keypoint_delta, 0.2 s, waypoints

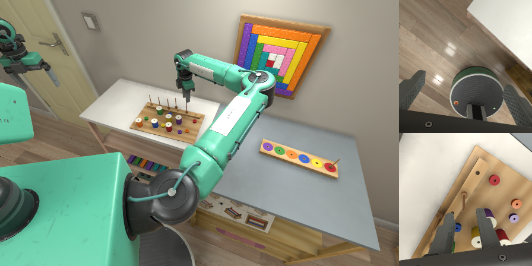R -56 620 740, 0 100 0, 42 0 -91, 30. L -627 458 615, 0 100 0, 98 0 17, 110. Base. Camera 753, 2 77 63, 100 -2 0

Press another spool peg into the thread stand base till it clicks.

R498509500499499502499500502 L501499499501501501501501501 B500500500
